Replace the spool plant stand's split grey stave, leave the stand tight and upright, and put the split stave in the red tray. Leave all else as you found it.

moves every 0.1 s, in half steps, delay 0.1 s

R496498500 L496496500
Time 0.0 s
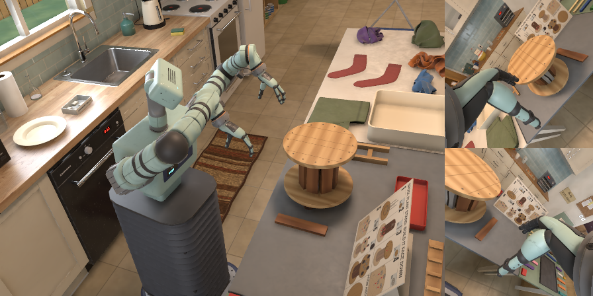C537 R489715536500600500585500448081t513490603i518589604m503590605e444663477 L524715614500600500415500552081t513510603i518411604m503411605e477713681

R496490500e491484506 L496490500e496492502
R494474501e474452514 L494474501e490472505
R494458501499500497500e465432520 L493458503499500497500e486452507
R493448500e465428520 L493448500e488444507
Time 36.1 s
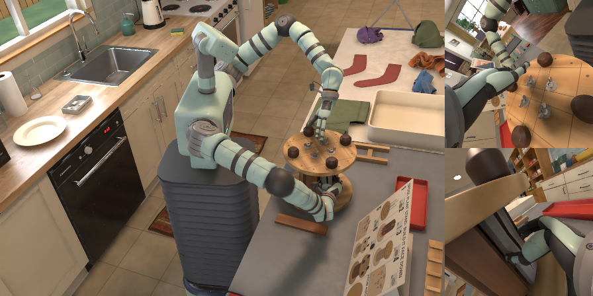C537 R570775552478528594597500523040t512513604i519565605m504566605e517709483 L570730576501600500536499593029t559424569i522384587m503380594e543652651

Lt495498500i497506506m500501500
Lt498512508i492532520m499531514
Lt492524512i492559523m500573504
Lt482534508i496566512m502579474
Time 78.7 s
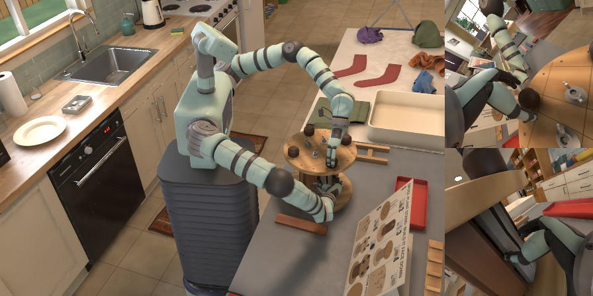C537 R570776553478527594597500523040t515513604i519565605m504565605e518710484 L572742545500600500536500593063t513499604i518422605m503424605e548669622

L499530502t500488501i500508501m500503500
L499518502t500499500i500503500m500502500
hold
hold
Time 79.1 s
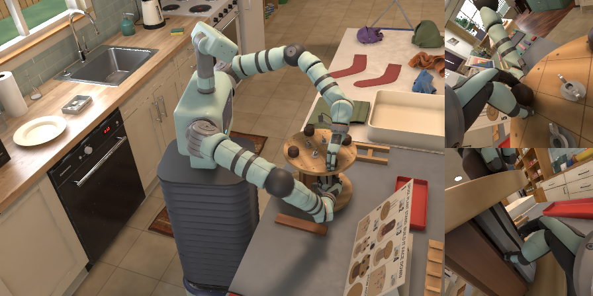C537 R570776553478527594597500523040t515513604i519565605m504565605e518710484 L572747545500600500536500593056t513494605i518426605m503425605e549671622

hold
Lt500495500i500505500m500505500
hold
Lt500494500i500505500m500505500
Lt500495500i500505500m500505500
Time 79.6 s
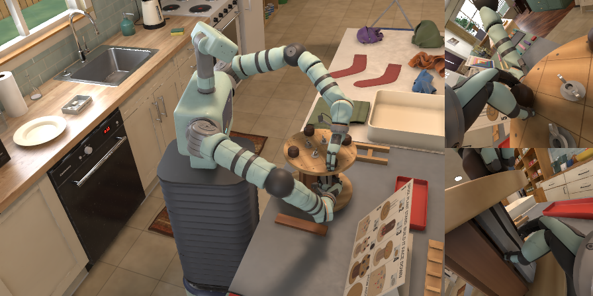C537 R570776553478527594597500523040t515513604i519565605m504565605e518710484 L572747545500600500536500593049t513492604i518430605m503429605e549671622

Lt500495500i500505500m500505500
Li500505500m500505500
Lt500496500i500505500m500505500
Lt500501500i500501500m500505500
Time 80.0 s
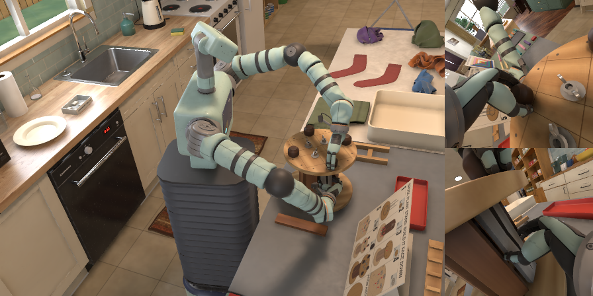C537 R570776553478527594597500523040t515513604i519565605m504565605e518710484 L572747545500600500536500593040t513487604i518435605m503435605e549671622

Li500499500m500505500
Lt500494499i500504499m500501499
Lt501487498i500509498m500503498
Lt501486498i500509499m500504499
Lt501487498i499509499m500505499
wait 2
L500494504
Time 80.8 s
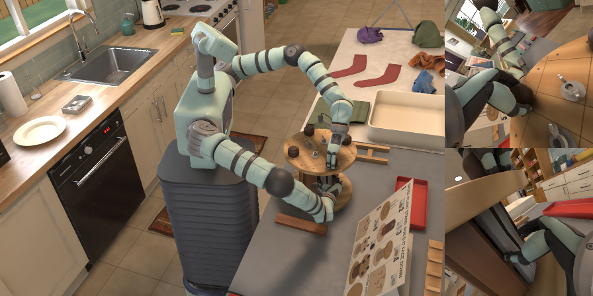C537 R570776553478527594597500523040t515513604i519565605m504565605e518710484 L572747545500600500536500593036t513486604i517436605m503437605e549671622

L500490504496500500500
L500488504t501486498i500510498m501505499
L500488504496498500500t501484497i500511498m501506498
L498488503494498498500t502483496i500513497m500507498
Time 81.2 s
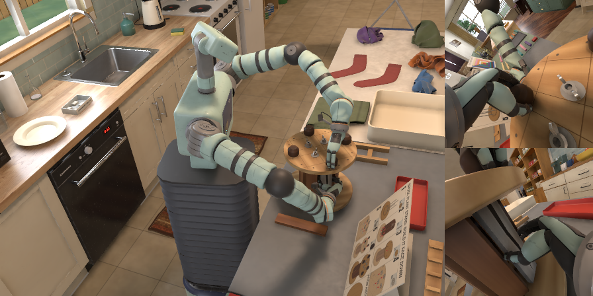C537 R570776553478527594597500523040t515513604i519565605m504565605e518710484 L572746546501600497536503593036t513485604i518436605m504437605e549671624

L498486503494500498500t502482496
L500486504494500498500
L498490503
L498492503498500499500
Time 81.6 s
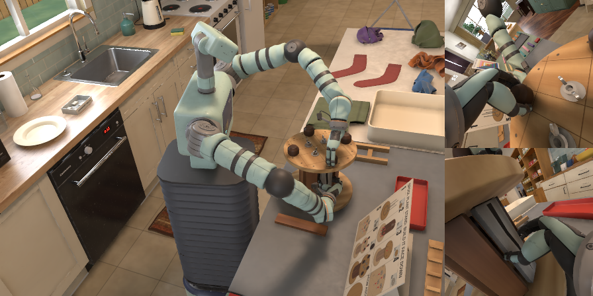C537 R570776553478527594597500523040t515513604i519565605m504565605e518710484 L572744546502600493535506593035t512485604i518437605m503438605e550670627

hold
hold
hold
R499506490509500504500
R501508479520500506500
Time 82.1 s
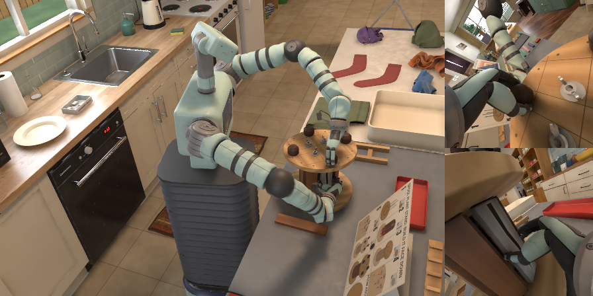C537 R571776552478526594597500523040t515513604i519565605m504565605e517711484 L572744546502600493536506593035t512485604i518437605m503438605e550669627

R504508476524500506500
R504508476526500507500
R502506478526500507500
R504502476523500505500
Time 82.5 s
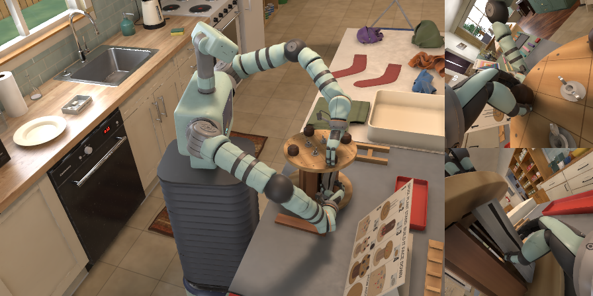C537 R572777547477506597597500523040t514513604i518565605m504565605e516720486 L572744546502600493536506593035t513485604i518437605m503438605e550669627

R503496473521500504500
R502490471517502504500
R497480460
R495470449 L498496503
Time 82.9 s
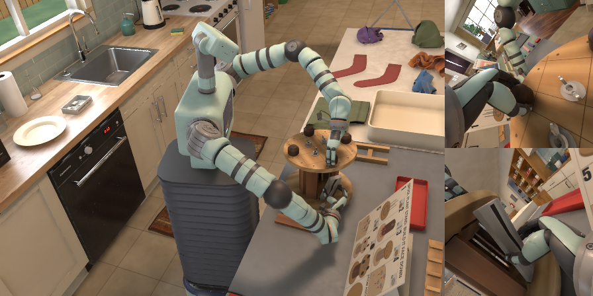C537 R573776540477491597597500523040t511513604i518565605m504566605e515724486 L572744546502600493536506593035t513485604i518437605m503438605e550669627

R509462449491506496500e495462478 L499500502502500501500
R532460459481516492500t506539486e500450481 L499502502503500502500
R565468478469526489500 L499504502504500500500
R593478493458532487500 L497506501506500502500
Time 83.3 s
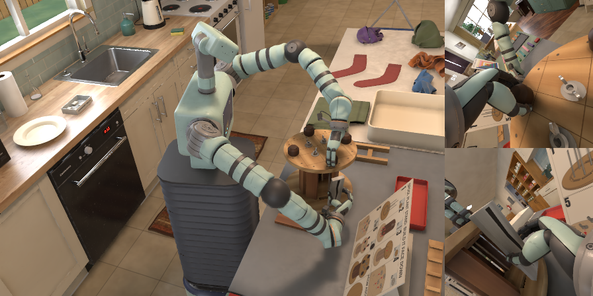C537 R578769529486502599599498514040t510513604i518564605m504566605e515714481 L573745546501600495536505593035t513485604i518437605m503438605e549670625

R598478499454536490500t507539486m500484495 L497506501506500502500
R588476500459536493500 L499504502504500500500
R550484499474524495500
hold
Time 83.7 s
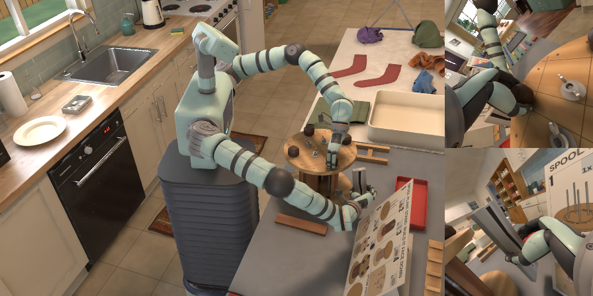C537 R599766528511532594599492491040t512513604i518565605m503566605e517707483 L573747545500600499536501593035t513485604i518437605m503438605e549671623

L496494502
R498496503
Rt506539486m500485496
hold
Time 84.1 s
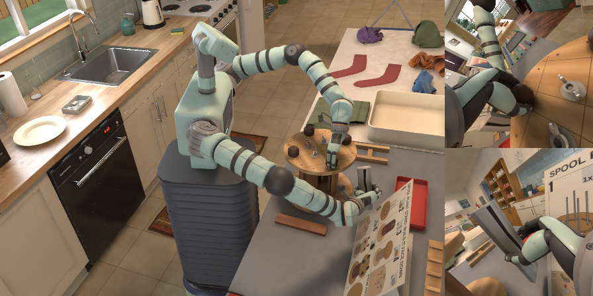C537 R600766528513533593599492489040t512513604i518565605m503566605e517707483 L572746545500600499536501593035t513485604i518437605m503438605e549671623

hold
R498496506 L497494505
hold
hold
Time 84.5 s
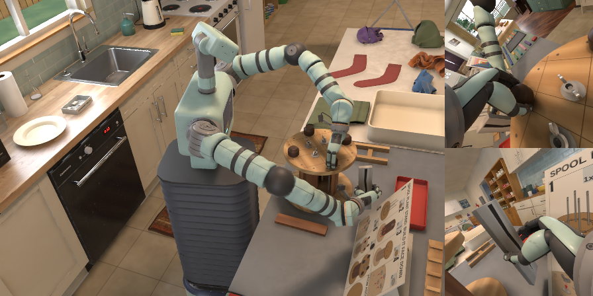C537 R600766529513533593599492489040t514513604i518565605m503565605e517707483 L572746545500600499536501593035t513485604i518437605m503438605e549671623

hold
hold
Re493514496
Re486524489
R497494501498502499500e484526487 L496498502t502484497i499511498m501505499
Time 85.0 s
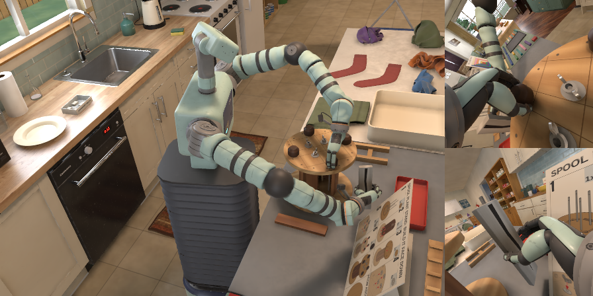C537 R600766529513534593599492489040t515513605i518565605m503565605e515709481 L572746545500600499536501593035t513485604i518437605m503438605e549671623

R513482492485514497500e477508480 L496498502502500501500t501493499i499504499m500502499
R530468476469532497500 L498498503t500501500i500499500m500499500
R517462456464536500500 L498498503t500501500
R492460435468534505500 Lt500502500i500499500m500498500
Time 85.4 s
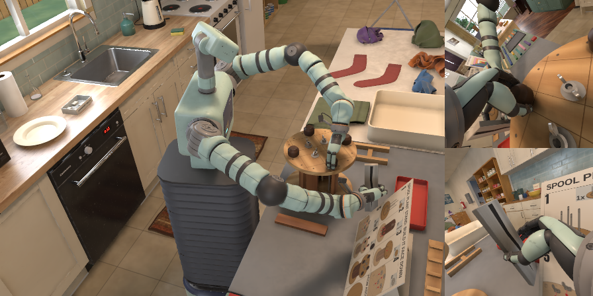C537 R605761522530550581595487473040t515513605i517565605m503565605e508709474 L572747545500600500536500593039t513487604i518435605m503436605e549671622

R482458417471532505500 L498498503501500498500t500502500i500498500m500498500
R482454403471530508500 Lt500504500i500496500m500495500
R491446399474532511500t502539485m501489496 L498486503t500508500i500491500m500491500
R504440402474534514500t503535486i499471491m501498499 L498466503i500493500
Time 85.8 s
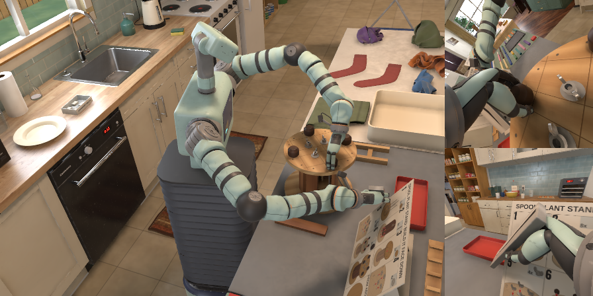C537 R602752500543568559587486453031t513516604i518568605m503552601e494712465 L572746545500600500536500593048t513491604i518430605m503431605e549670622

R504432410473536520500 L500452504t500504500
R491420418474536529500 L498448506
R474414426477534532500t506532488i498468491m500501501 L495446516
R457412434478530534500 L490444534
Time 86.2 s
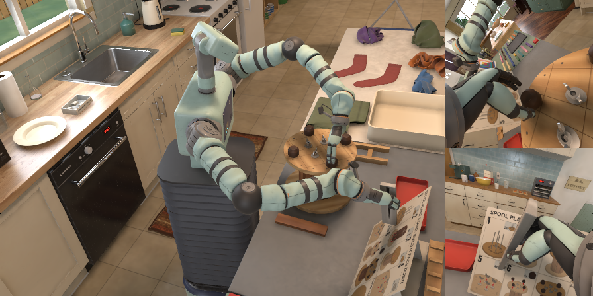C537 R600738480540585534575491434030t511518604i520569605m504552601e492699463 L572735547500600500536500593056t512495604i518426605m503426605e547663625

R448410437480526535500 L485442550
R446412436483522534500 L484444561
R458428451487516527500 L487456553
R481462478493508515500 L491478528
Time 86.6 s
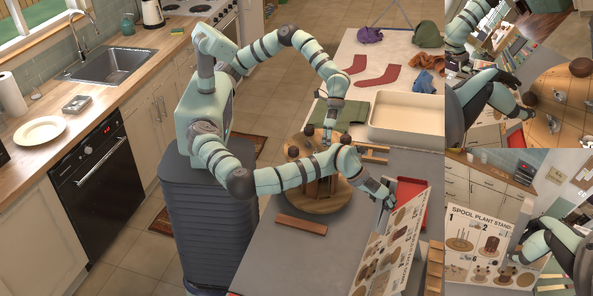C537 R589721466523596517564499423031t512518604i520569605m504552602e490687463 L569724558501600500536500593056t513495604i518426605m503426605e544654636

R496488495
Rt507532488
hold
R498494503 L498496503
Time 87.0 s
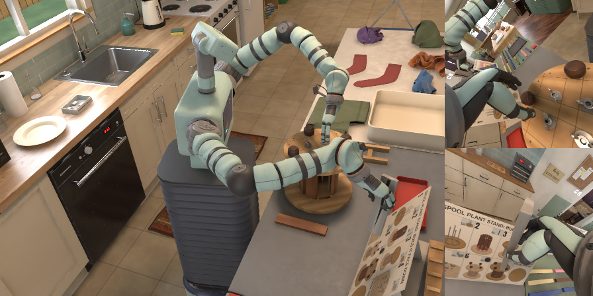C537 R589720465521596516563499423031t513517604i520569605m504552602e491686463 L569724558500600500536500593056t513495604i518426605m503426605e543653636

hold
R495492504
Rt507532488i497467490
hold
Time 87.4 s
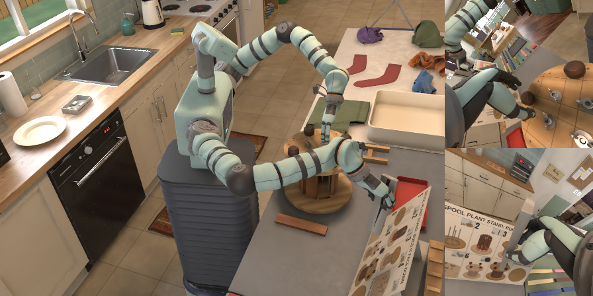C537 R588719465521596516563499423031t514517604i519569605m504552602e490686463 L569724558500600500536500593056t513495604i518426605m503426605e543653636

hold
R471514515487486501500
R440530526476470501500
R428536530472466499500
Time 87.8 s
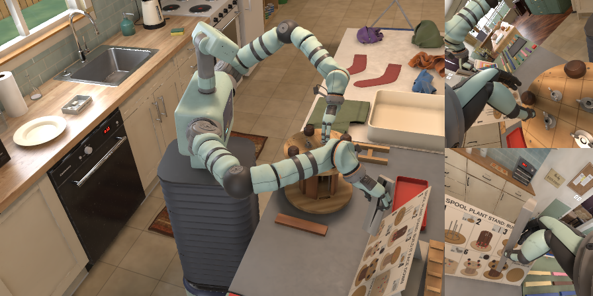C537 R583724467519598509571492430031t517517604i517569605m504552602e484686461 L570724558500600500536500593056t513495604i518426605m503426605e543653636

R428538530472464499500
R430538531474464500500
R433540530474464500500
R437544528474464500500t502532488i500468491
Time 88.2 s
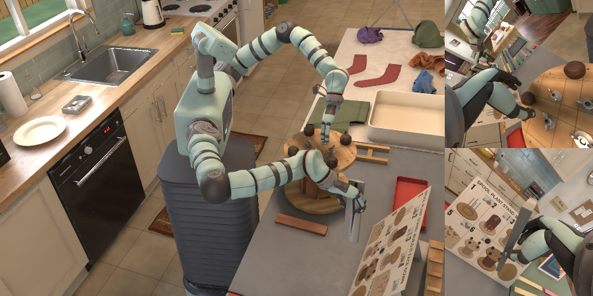C537 R567733472521598493587479455031t517517604i517569605m504552602e469685458 L569724558500600500536500593056t513495604i518426605m503426605e543653636

R439546527471464500500
R443546525471464500500
R448548526474464500500
R451552523474466500500
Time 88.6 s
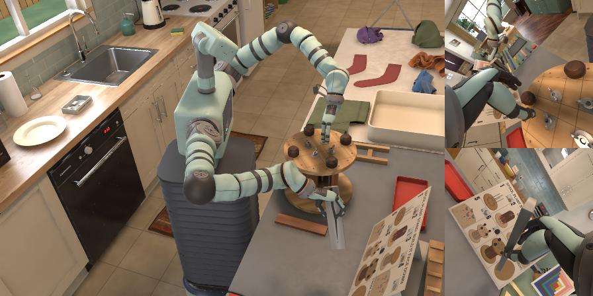C537 R555744477525594478595471486031t516517604i519569605m504552602e459684457 L569724558500600500536500593056t513495604i518426605m503426605e543653636

R456554519474466500500
R461556520474464500500
R464558519472464499500
R465558518472466499500
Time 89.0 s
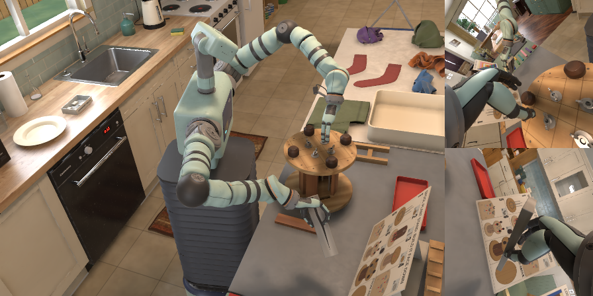C537 R547757481534588467594471518031t516517604i519569605m504552602e456686457 L569724558500600500536500593056t513495604i518426605m503426605e543653636

R462558518474466500500
R462558518474464500500e504520498
R463558517472464499500
R466556516472466499500
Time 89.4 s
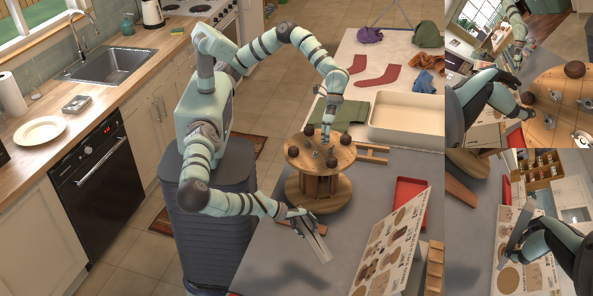C537 R540769483543581460586476545031t515517604i519569605m504552602e456690456 L569724558500600500536500593056t513495604i518426605m503426605e543653636

R464558515472466499500
R466560516475468498500
R471560512478474500500
R483554508487484501500
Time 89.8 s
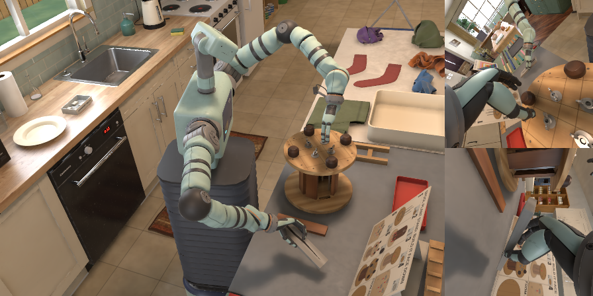C537 R532784486555571457570488570031t515517604i520569605m504552602e456700455 L569724558500600500536500593056t513495604i518426605m503426605e543653636

R492546505496494500500
R497534505
R496524507
R493520507
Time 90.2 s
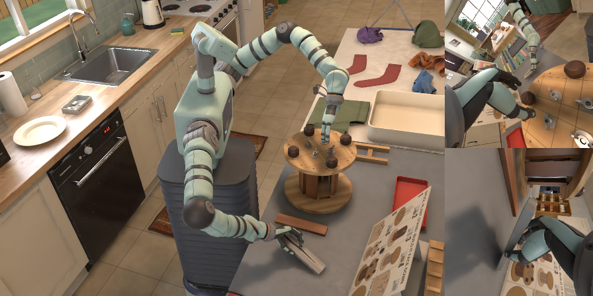C537 R532793487557570457568489572031t515517604i520569605m504552602e458707455 L569724558500600500536500593056t513495604i518426605m503426605e543653636

R491520506
R494518506
R494518506
R495518504
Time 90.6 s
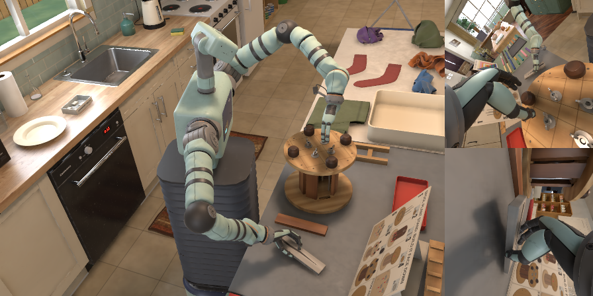C537 R531798488557570457568489572031t515517604i520569605m504552602e458711456 L569724558500600500536500593056t513495604i518426605m503426605e543653636

R497516505e511514502
R498508503
Rt505533488i497467490m500499500
hold
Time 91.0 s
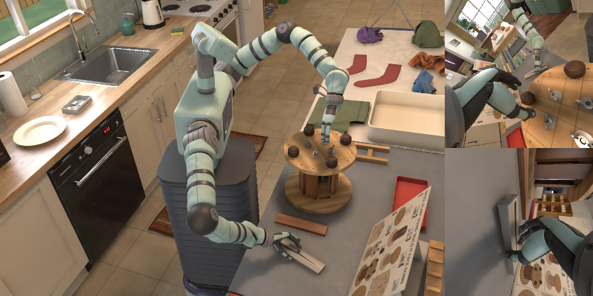C537 R530801488557570457568489572031t514517604i519569605m504552602e459714456 L569724558500600500536500593056t513495604i518426605m503426605e543653636

hold
hold
hold
hold
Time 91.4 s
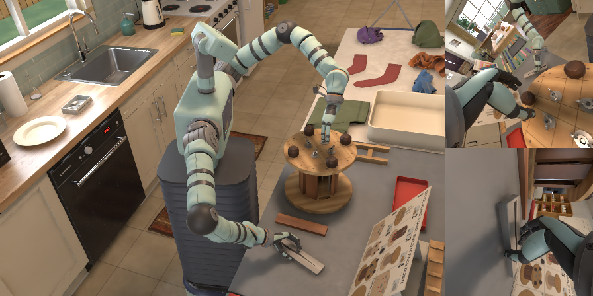C537 R530801488557570457568489572031t516517604i516569605m504551602e459714456 L569724558500600500536500593056t513495604i518426605m503426605e543653636

hold
hold
R500500500
hold
hold
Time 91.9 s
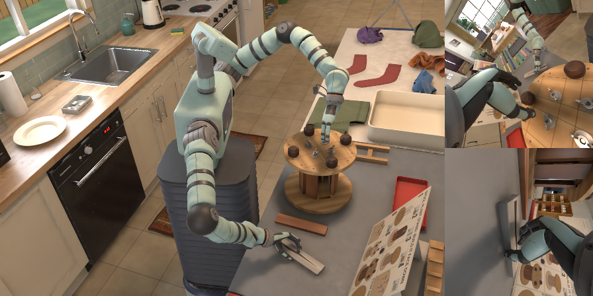C537 R530801488557570457568489572031t516517604i516569605m504551602e459714456 L569724558500600500536500593056t513495604i518426605m503426605e543653636

hold
Rt501519495i501481497m500501500
Rt500502500i500498500m500500501
Rt500499500i500501500m500501500
Rt500499500i499501500m500502500
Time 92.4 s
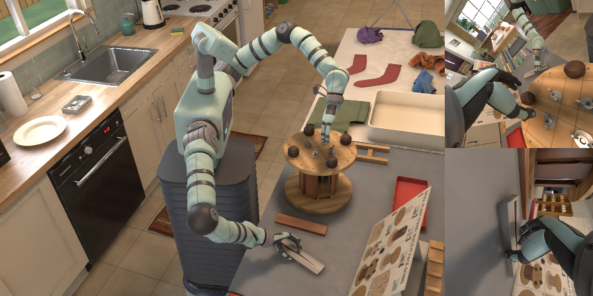C537 R530801488556570457568489572033t515515604i517571605m504552602e459714456 L569724558500600500536500593056t513495604i518426605m503426605e543653636

R499496502t501498500i499501500m500503500
Rt501498500i499502500m500503501
Rt500490499i500507500m500512502
R499496502t498488500i501511500m500517503
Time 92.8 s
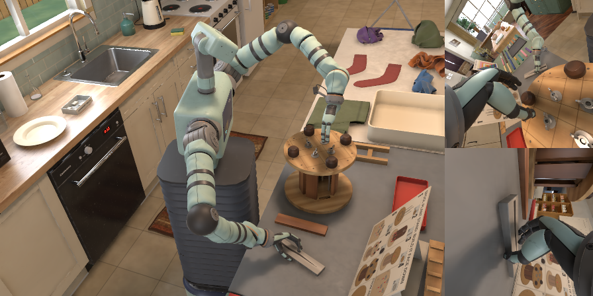C537 R530801488556571457568489572041t516512604i516574605m504557603e459714456 L569724558500600500536500593056t513495604i518426605m503426605e543653636

Rt498491500i501507500m500516502
Rt498497500i501502499
Ri501497500
R499494502t499501500i501496500m500502501
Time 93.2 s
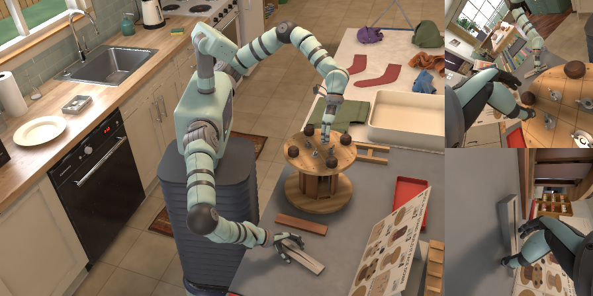C537 R530801488556571457568489572059t514504604i517580605m504572605e459714456 L569724558500600500536500593056t513495604i518426605m503426605e543653636

R498482503i501496500
R494456506i500496500
R495440511501498503500i500496500
R499438523503494507500
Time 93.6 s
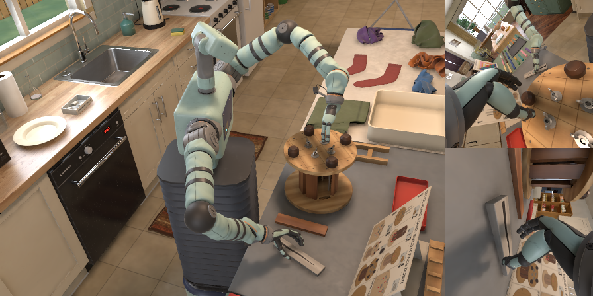C537 R530794489556571457568490572057t513505604i518575605m503574606e458707455 L569724558500600500536500593056t513495604i518426605m503426605e543653636

R507448538506490513500
R515468550509486523500
R522484562511482526500
R523494567513480528500
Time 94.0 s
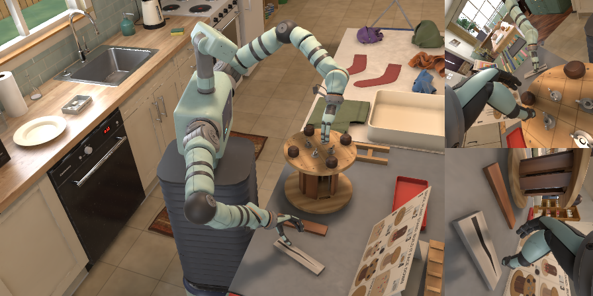C537 R532787500548581467562495579056t513505604i518574605m503574606e462701455 L569724558500600500536500593056t513495604i518426605m503426605e543653636

R523500572513480528500
R520508575513482528500e588496514
R519516577512482529500e600496522
R521520578510482528500e605500532
